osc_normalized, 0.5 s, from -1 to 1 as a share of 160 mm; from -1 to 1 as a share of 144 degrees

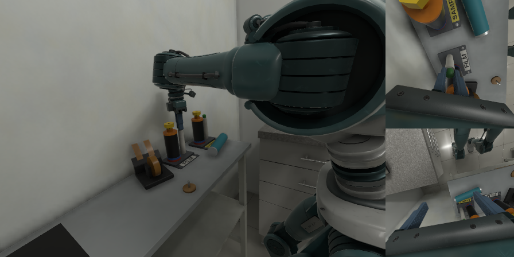R 304 -284 317, 0 0 -100, 0 100 0, 110. L 554 -51 146, 0 1 -100, -86 51 1, 18. Base. Camera 15 519 385, 60 -74 -31, -79 -60 -11

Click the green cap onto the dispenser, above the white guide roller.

[0.000, 0.000, 0.000, 0.000, 0.000, 0.000, -1.00, 0.000, 0.000, 0.003, 0.001, -0.002, -0.001, 0.40, 0.000, 0.000, 0.000]
